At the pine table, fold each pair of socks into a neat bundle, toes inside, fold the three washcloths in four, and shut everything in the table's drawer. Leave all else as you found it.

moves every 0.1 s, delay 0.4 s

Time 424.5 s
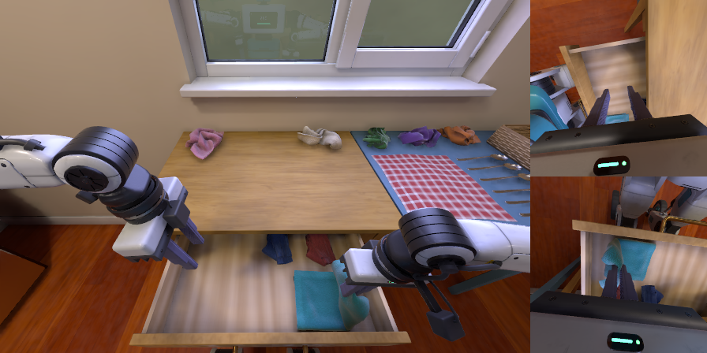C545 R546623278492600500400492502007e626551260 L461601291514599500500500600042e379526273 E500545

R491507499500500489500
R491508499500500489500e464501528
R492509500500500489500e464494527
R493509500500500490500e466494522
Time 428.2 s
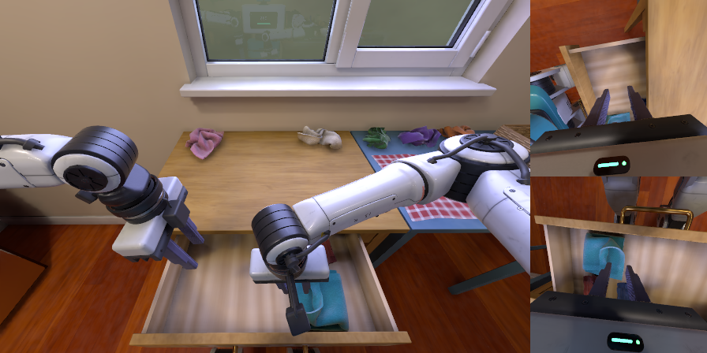C545 R517621279519598500402519503034e576545299 L461601291514599500500500600042e379526273 E500545

R507485505500499504500
R508486505500499504500
R508487505500500504500
R509488505500500503500
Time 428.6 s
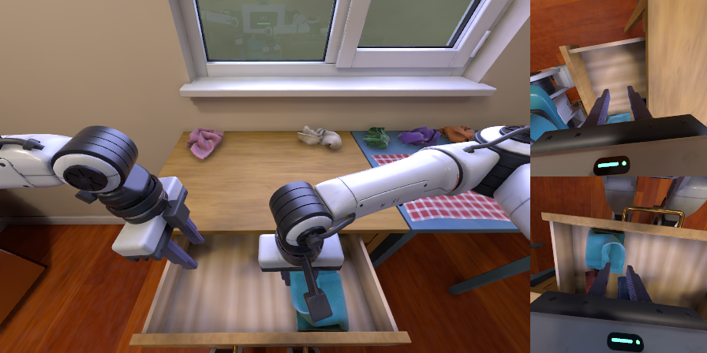C545 R518613281512599500401512502037e584541298 L461601291514599500500500600042e379526273 E500545

R509489505499499503503
R509490505500499503500
R508492504500500502500
R505495502
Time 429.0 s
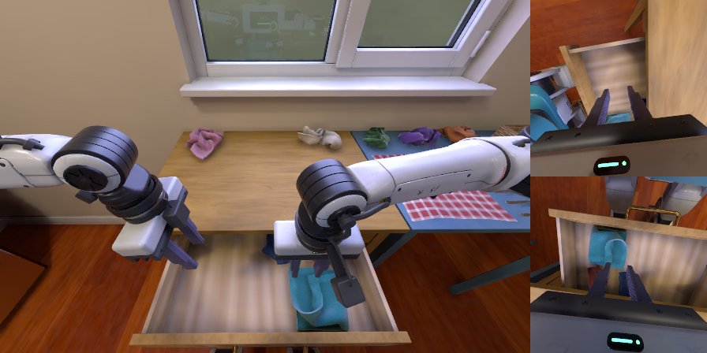C545 R521607284505600500400505501037e593538294 L461601291514599500500500600042e379526273 E500545

hold
R500500500500500500500
hold
hold
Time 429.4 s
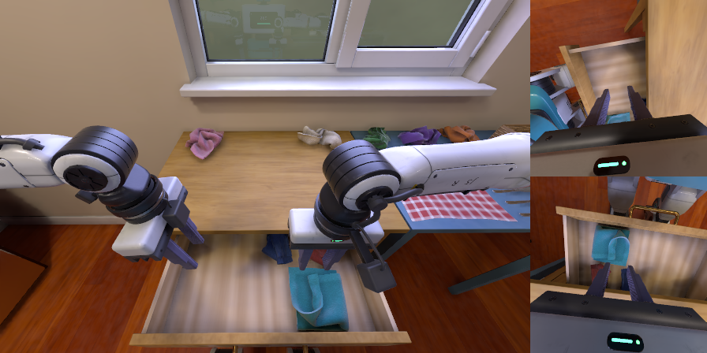C545 R525602286500600500400500500040e600536290 L461601291514599500500500600042e379526273 E500545

hold
R505504498500500501496
R509508496500500502491
R511511496500500502500
R511512496500500502494
R511512495500500502500
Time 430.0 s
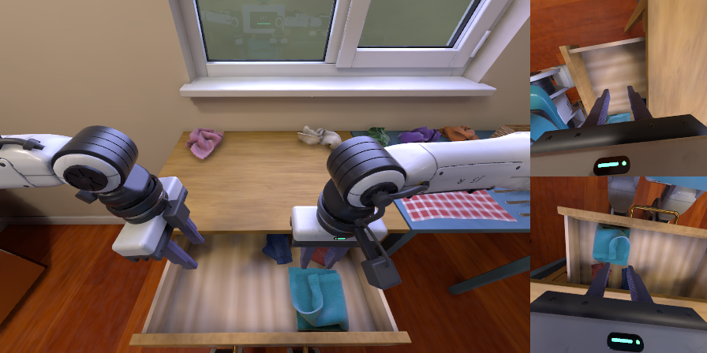C545 R526602286500600500400500500040e601536290 L461601291514599500500500600042e379526273 E500545

R511512495500500502494
R511514495500500502500
R511515496500500502494
R511515495500500503500
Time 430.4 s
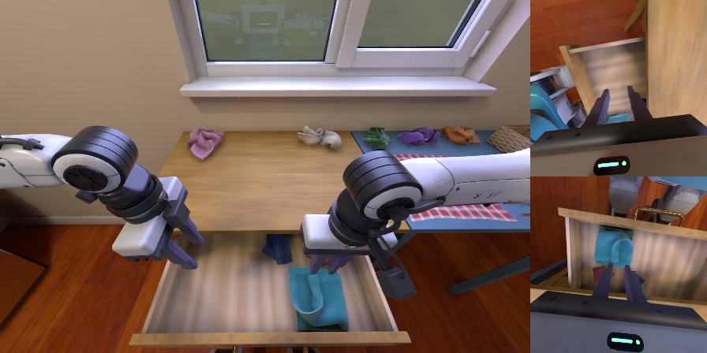C545 R530606284497600500400497500027e607539285 L461601291514599500500500600042e379526273 E500545

R510516495500500503495
R508517495500500503500
R507518495500500503491
R506519495500500503500
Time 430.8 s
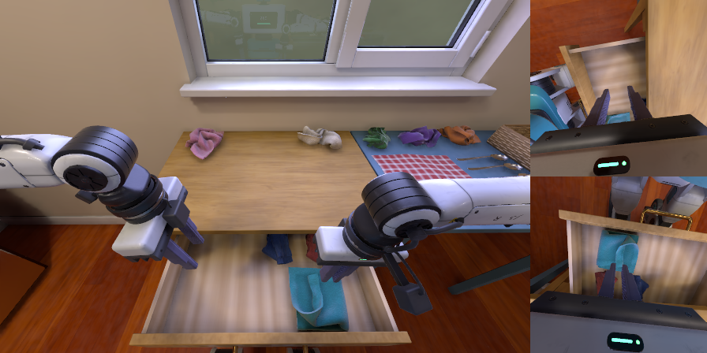C545 R535612282494600500400494500015e614543278 L461601291514599500500500600042e379526273 E500545

R505519495500500502500
R504522495500500501500
R503524496500500501500
R503525496
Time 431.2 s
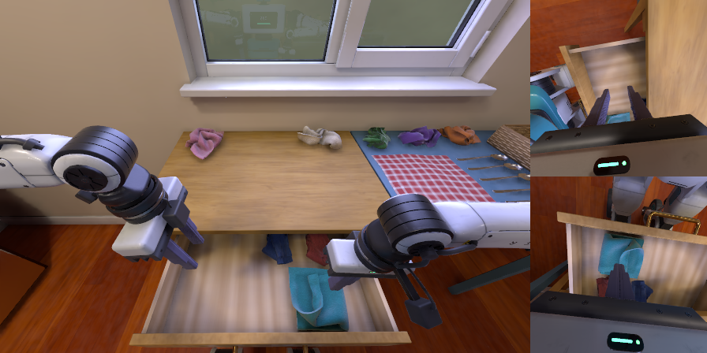C545 R539620280489599500401489501000e621546270 L461601291514599500500500600042e379526273 E500545

R501523496
R496517497e495507505
R489510498
R481505499500500499500
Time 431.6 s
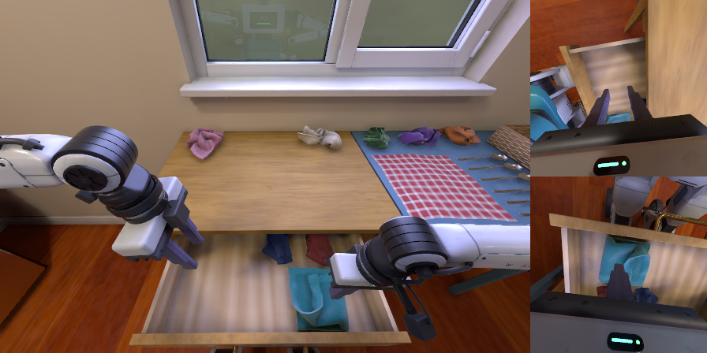C545 R541630278486599500401486500000e623551266 L461601291514599500500500600042e379526273 E500545

R476501498500500497500
R475499498500500496500
R476498498500500496500
R475498498500500496500
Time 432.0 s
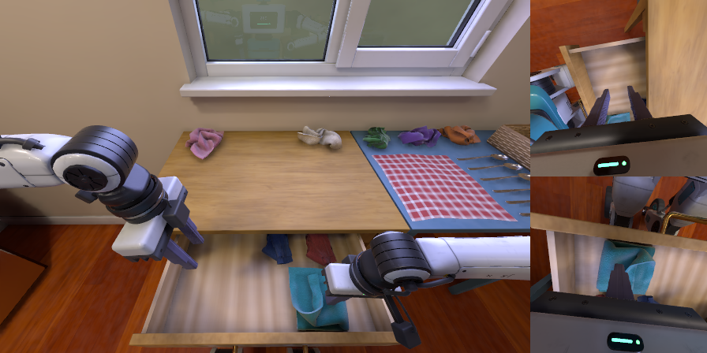C545 R539637276486599500401486500000e621554267 L461600291514599500500500600042e379526273 E500545

R475498498500500496500
R475499498500500495500
R477499499500500495500
R483495500
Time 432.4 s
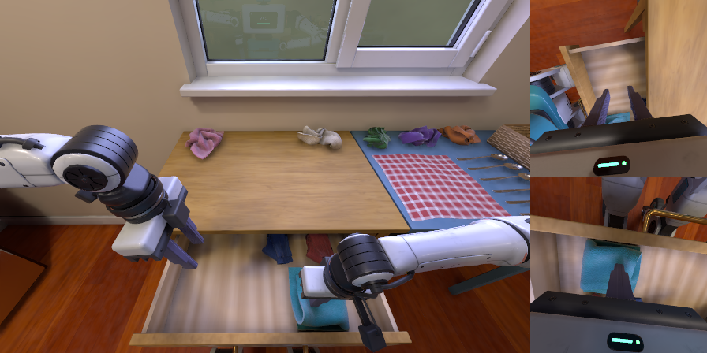C545 R528637275492600500400492500000e608560279 L461600291514599500500500600042e379526273 E500545

R490490501501500499500
R494482503
R495475505
R496474506
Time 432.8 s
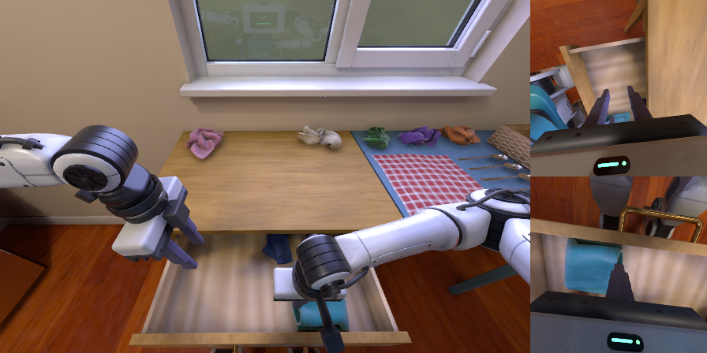C545 R517637275499600499400499500000e591563289 L461600291514599500500500600042e379526273 E500545

R499476506499500500510
R501478506
R503480507500500500515
R505482506
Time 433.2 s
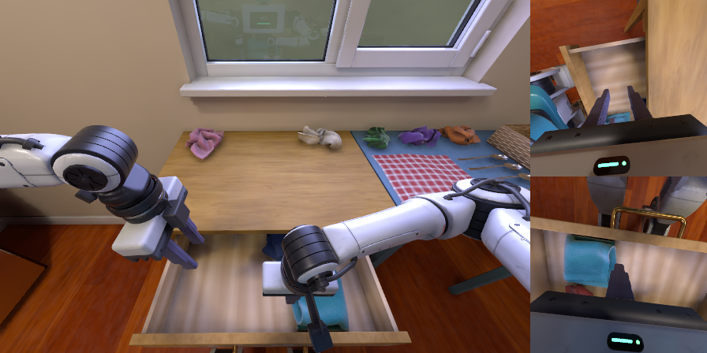C545 R514629276500600500400500501000e587560292 L461600291514599500500500600042e379526273 E500545

R506483507500500500506
R508483507
R509484507500500500505
R509485507
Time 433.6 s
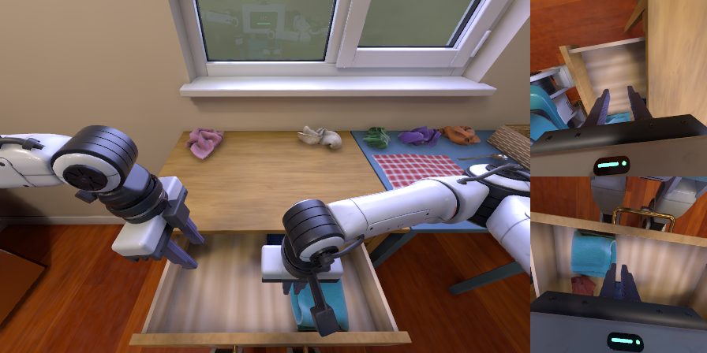C545 R514619279500600500400500501015e588554294 L461600291514599500500500600042e379526273 E500545

R510485508500500500505
R512486507
R513488507500500499505
R513489507
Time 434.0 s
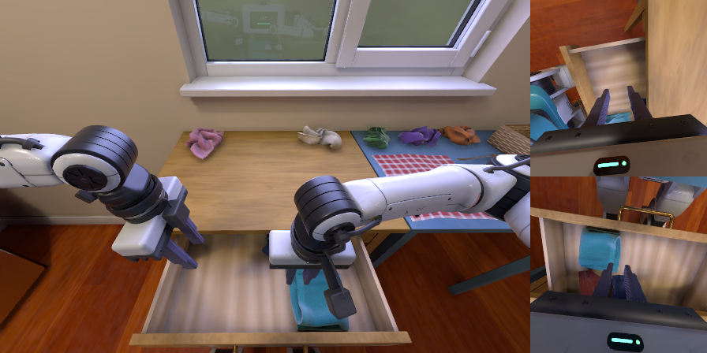C545 R517612282500600500400500501026e592550293 L461600291514599500500500600042e379526273 E500545

R512489507500500500504
R513490507
R512491506
R507495504
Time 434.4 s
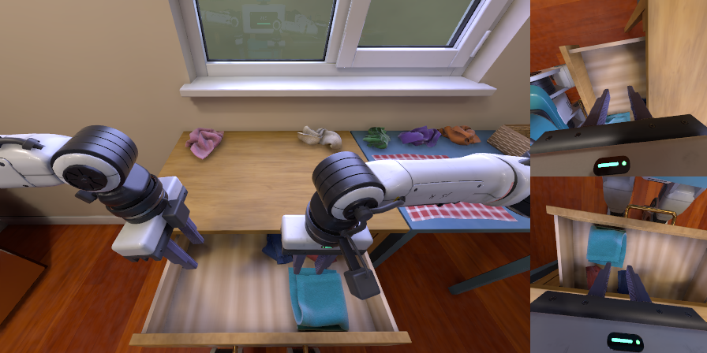C545 R522605285500600500400500501036e597546291 L461600291514599500500500600042e379526273 E500545

hold
hold
hold
L498497505501495500500
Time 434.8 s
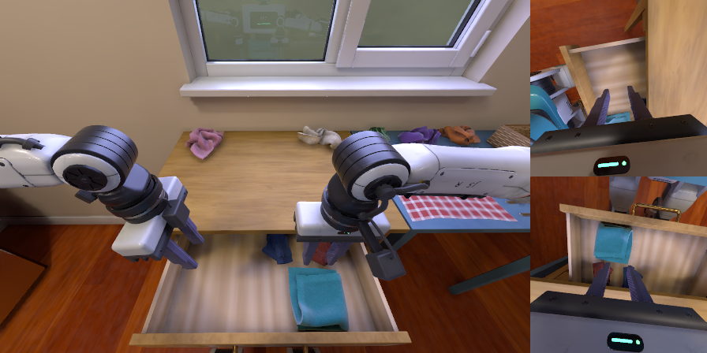C545 R528601288500600500400500500040e603543288 L461600291514599500500500600042e379526273 E500545

L495494510501491499500
L493493513501490498500
L492493514501489498500
L492492515501488499500
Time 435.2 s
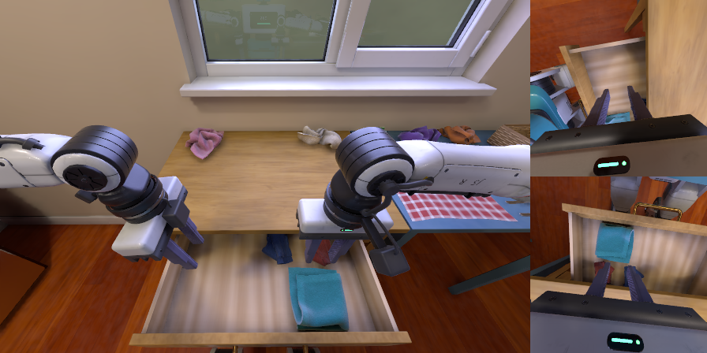C545 R528601288500600500400500501040e603543288 L461600291514599500499500600042e379526273 E500545

L492492517501487499500e495494493
L492492518501486498500
L492493517501486498500
L491493518501486498500
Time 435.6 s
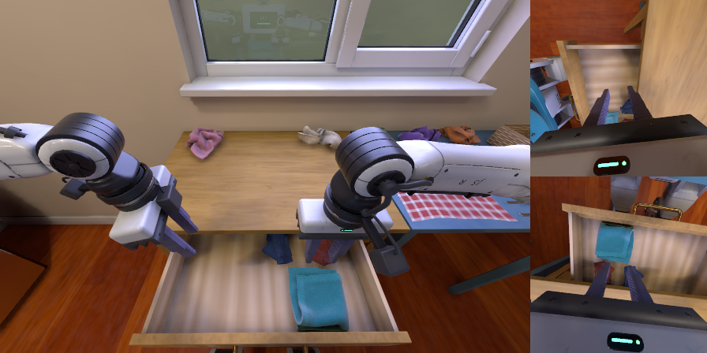C545 R528601288500600500400500501040e603543288 L457597297516599504483499599042e376526269 E500545

L491493520502485498500
L492493521502484498500
L492493521501484498500
L492494521501484498500
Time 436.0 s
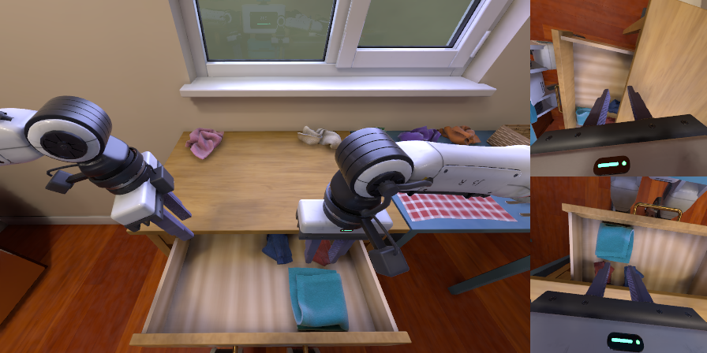C545 R528601288500600500400500501040e603543288 L454594305518598509462498593042e374525267 E500545

L492495522502484498500
L493495523502483498500
L494496523502483498500
L495497524502483498500
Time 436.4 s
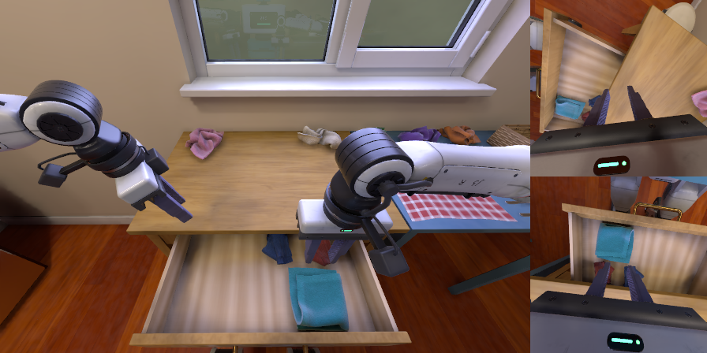C545 R528601288500600500400500501040e603543288 L450591314518597515441498581042e373525265 E500545

L496497524502482498500e506494507
L497498525502482498500
L498498525503482498500
L498499525504483499500
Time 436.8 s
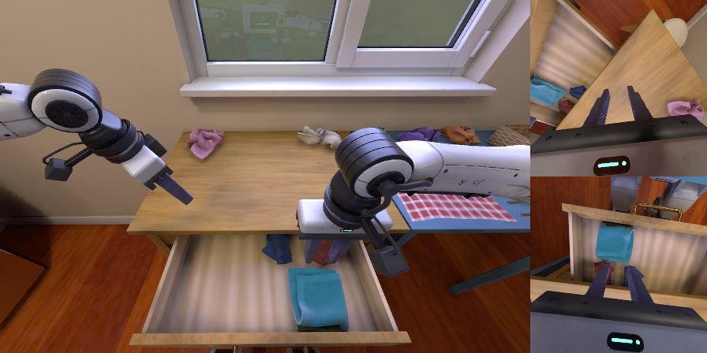C545 R528601288500600500400500501040e603543288 L447589324516596522422499563042e374525266 E500545

L498500526505483500500
L499501526506483500500
L499501526506483500500
L498502526506483500500
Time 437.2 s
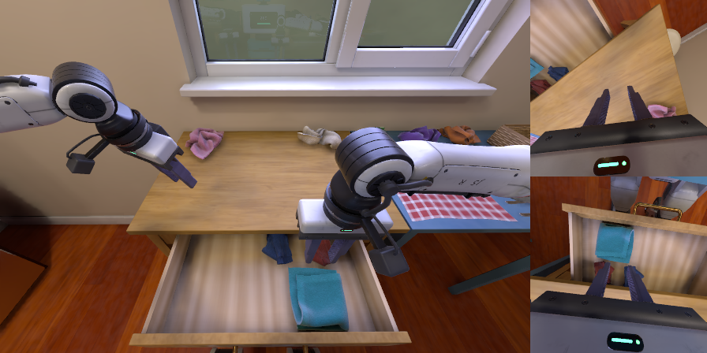C545 R528601288500600500400500501040e603543288 L446588335512595530408499539042e377523270 E500545

L498502526506483500500
L498502526506483500500e517495515
L497503525506483500500e517497515
L497503525506484500500e517501515
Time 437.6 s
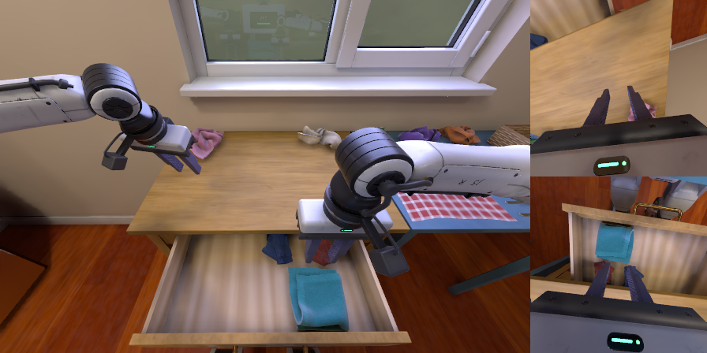C545 R528601288500600500400500501040e603543288 L445588347503592539401497513042e382523276 E500545

L498504524506484500500
L498505524506484501500
L498504524506485501500
L498505523505485500500
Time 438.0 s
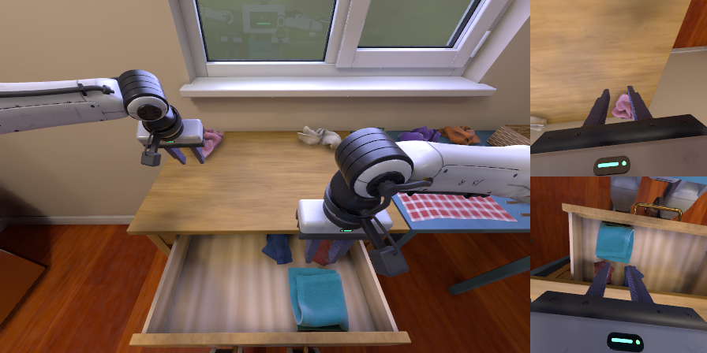C545 R528601288500600500400500501040e603543288 L444590358491588546401497487042e389522282 E500545

L498506522505485500500
L498506521505486500500
L498506520505487500500
L498505520505488500500e523505511
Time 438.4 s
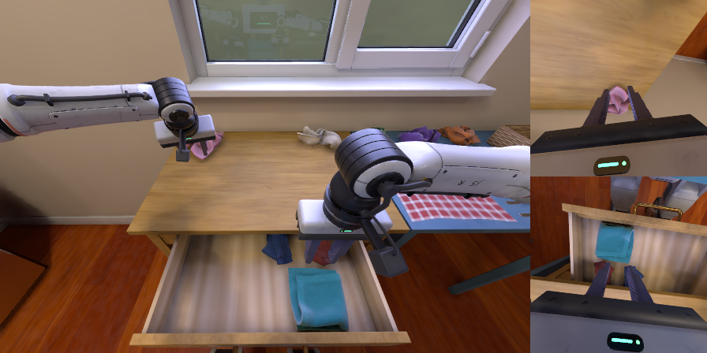C545 R528601288500600500400500501040e603543288 L443592369479584550407498463042e398524289 E500545

L499506519504488500500e523504509
L499506518504488500500
L499506517504489500500
L498506515504490500500
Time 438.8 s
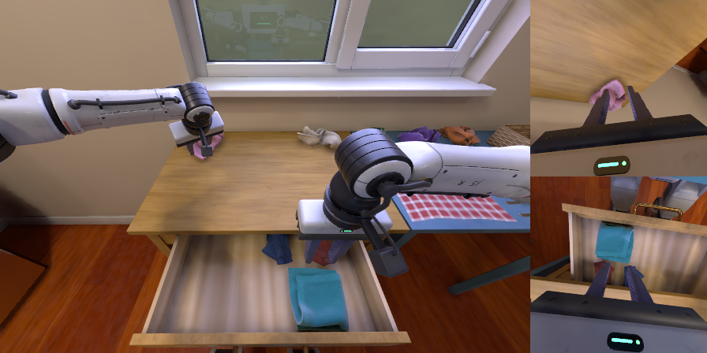C545 R528601288500600500400500501040e603543288 L442595378468581549417502444042e408527295 E500545

L499505514504491500500
L500504508
L500501503501499500500
hold
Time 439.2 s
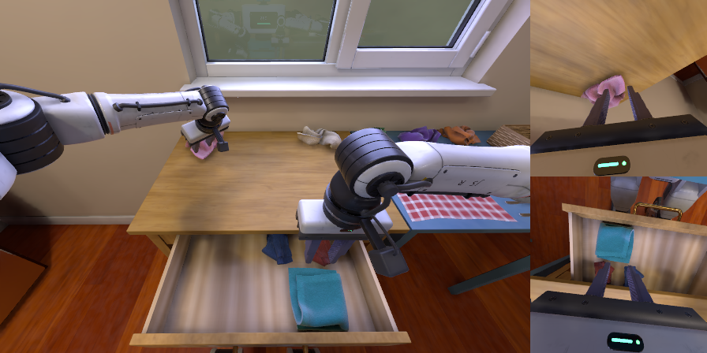C545 R528601288500600500400500501040e603543288 L442598386459578547429505430042e418530299 E500545

hold
L496504503
L492509507
L490514509500500501500
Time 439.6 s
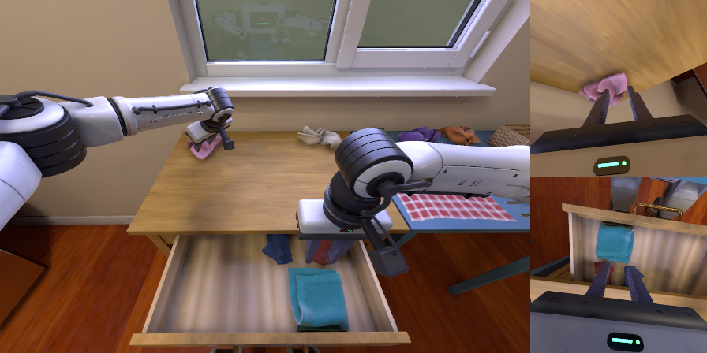C545 R528601288500600500400500501040e603543288 L441599389456577547433507426042e424532301 E500545

L491515510
L492517508
L494518506501501500500
L497517504
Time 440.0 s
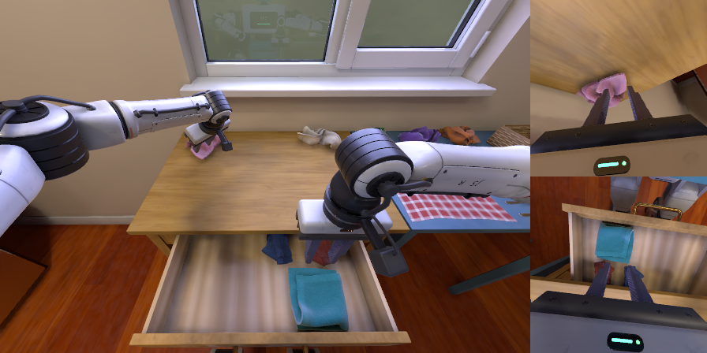C545 R528601288500600500400500501040e603543288 L439602391456577547433507426042e424534301 E500545

L497514503
L499508501
L500502500
hold
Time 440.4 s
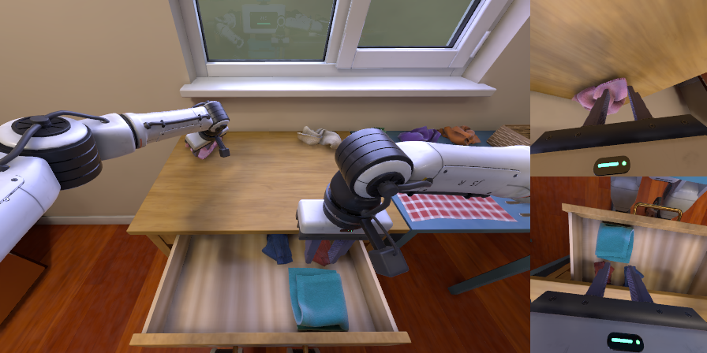C545 R528601288500600500400500501040e603543288 L436609394456576547433507426042e426539301 E500545

L500500500
hold
L500502500
L500504500
L500504500
L500504500
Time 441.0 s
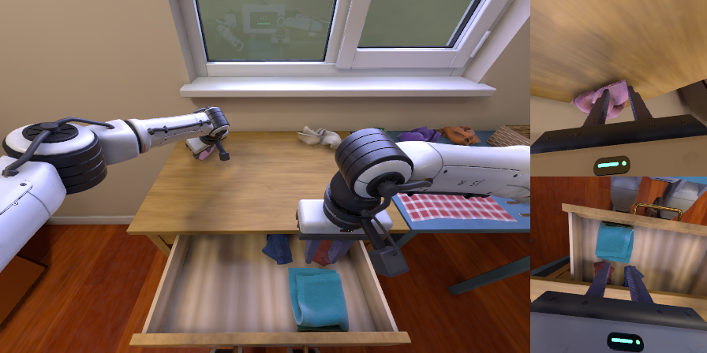C545 R528601288500600500400500501040e603543288 L435612395456576548433507426042e427541301 E500545

L500506500
L500507500499500500490
L500507500499500499490
L500507500500500499490
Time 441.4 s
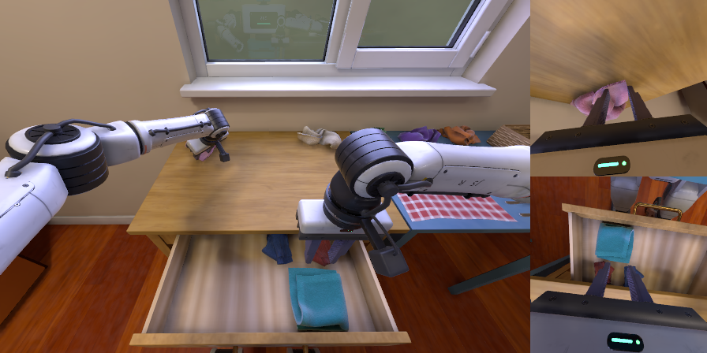C545 R528601288500600500400500501040e603543288 L435613395456576548433507426042e427542301 E500545

hold
L500506500
hold
L500506500499500499494
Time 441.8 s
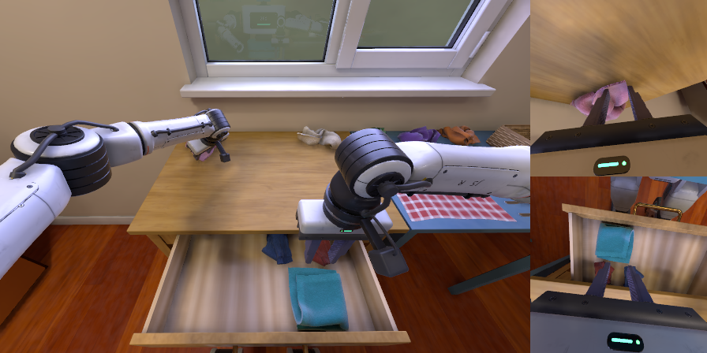C545 R528601288500600500400500501040e603543288 L435613395455576547433506426042e428543301 E500545

hold
L501505500500500499492
hold
L500506500499500499493
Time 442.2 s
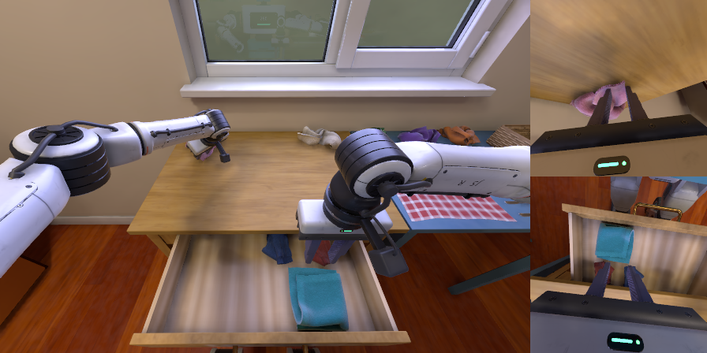C545 R528601288500600500400500501040e603543288 L435613395455575548433507426033e427543301 E500545

hold
L500505500499501499494
hold
L500506499
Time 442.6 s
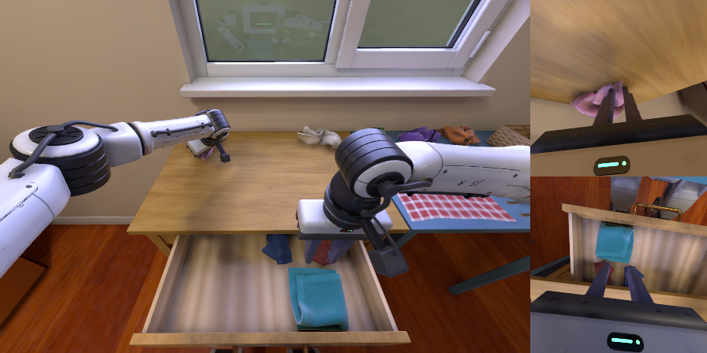C545 R528601288500600500400500501040e603543288 L435613395455576548433507426019e428543301 E500545

hold
hold
hold
hold
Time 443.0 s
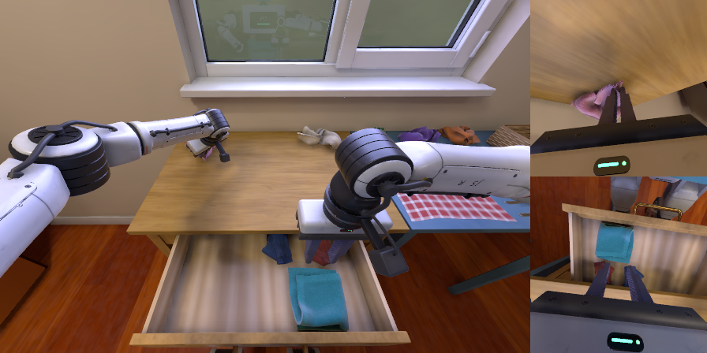C545 R528601288500600500400500501040e603543288 L435613395456576548432507427008e427543301 E500545

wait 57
L500501501500500500500
hold
hold
hold
L500500500
hold
L500501500500500500495
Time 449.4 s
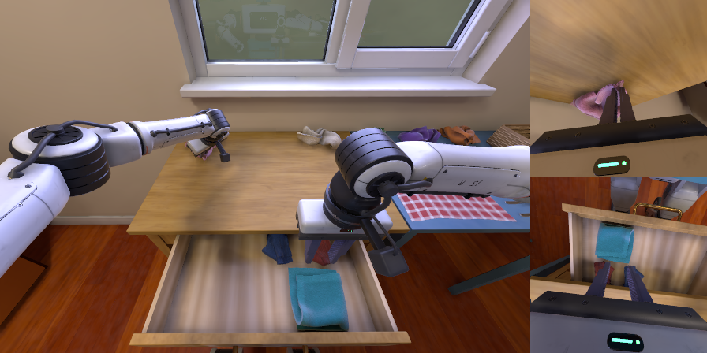C545 R528601288500600500400500501040e603543288 L436613395456576548432507427007e427543301 E500545

hold
hold
L500501500500500500507
hold
hold
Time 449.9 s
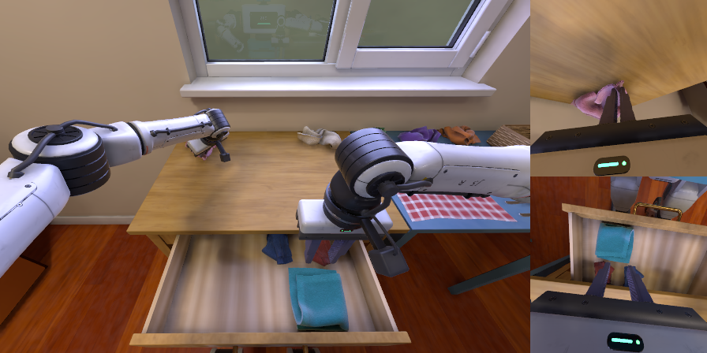C545 R528601288500600500400500501040e603543288 L436613395456576548432507427005e427542301 E500545

hold
hold
hold
L499500500500500500495
L499500500500500500495
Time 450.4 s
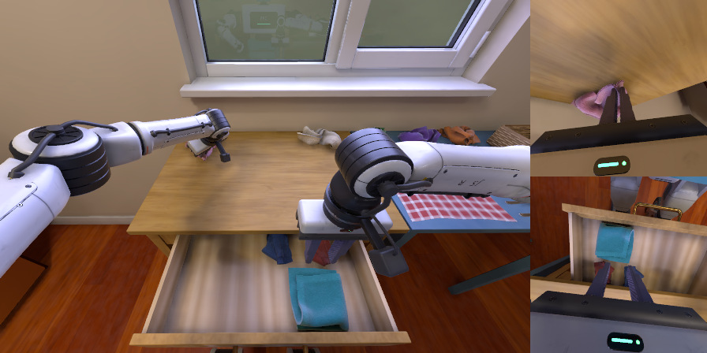C545 R528601288500600500400500501040e603543288 L436613395456576548432507427011e428543301 E500545

L500501500500500500495
hold
hold
hold
hold
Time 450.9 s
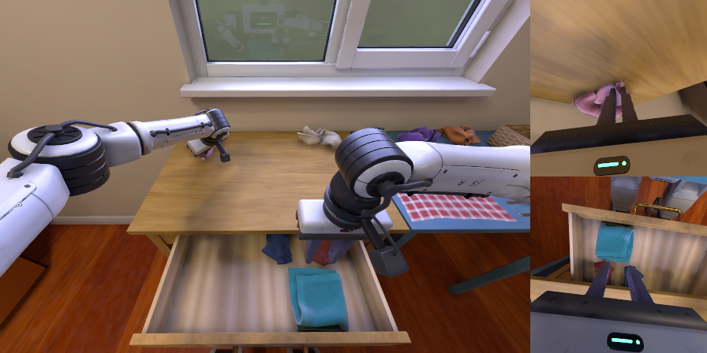C545 R528601288500600500400500501040e603543288 L436613395456576548432507427011e427542301 E500545

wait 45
R500499502 L500501499499500500500
R501497504501500500500 L500500497
R501495506503500500500 L501495496499499500500
R501494508504500500500 L502488497
R502493511504500500500 L504482497500500501500
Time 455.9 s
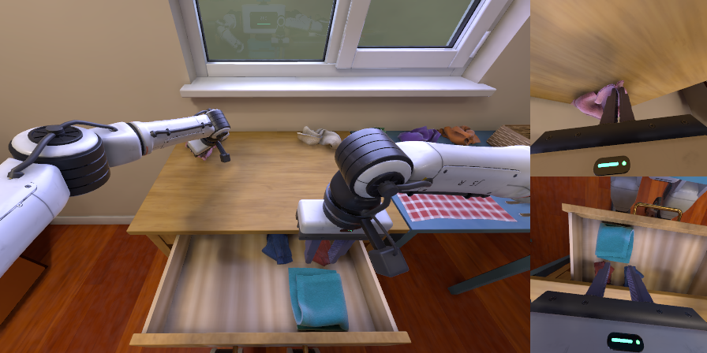C545 R528601288500600500400500501040e603543288 L436613395455575548432507427005e427543301 E500545

R502492513505500500500 L504479496500500502500
R502491514506499500500 L506477496499499502500
R502491515507499500500 L507475495499499502500
R502490517509499500500 L508472495500500502500
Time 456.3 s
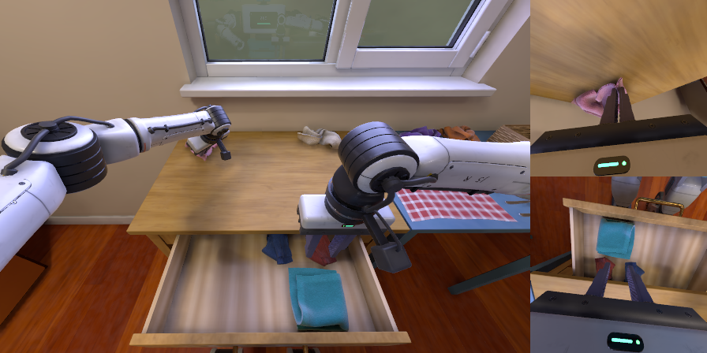C545 R529599291500600504400500500040e603542288 L437610393455576547433506426005e427541301 E500545

R502489518510498500500 L508470495500500502500e502481499
R502488519510498501500 L509468494500500502500
R502488520511498501500 L510466494501501502500
R501488521511498501500 L511465494501501502500
